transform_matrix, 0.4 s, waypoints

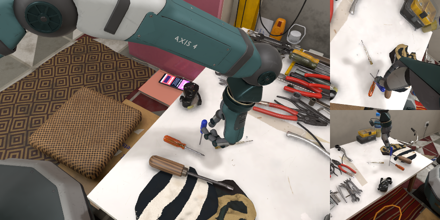R 488 -394 513, 6 71 -71, -36 -64 -68, 0, tips 33 45 122, 18 60 107, 4 49 122. Camera 80 -556 1086, 53 37 -76, 58 -82 0
matrix: 0.930 -0.361 0.061 0.488 -0.296 -0.643 0.706 -0.394 -0.216 -0.675 -0.705 0.513; gripper: 0.000; thumb: 0.033 0.045 0.122; index: 0.018 0.060 0.107; middle: 0.004 0.049 0.122

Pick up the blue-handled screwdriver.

matrix: 0.936 -0.346 0.064 0.493 -0.292 -0.659 0.693 -0.396 -0.198 -0.668 -0.718 0.514; thumb: 0.033 0.045 0.121; index: 0.018 0.059 0.108; middle: 0.005 0.049 0.122
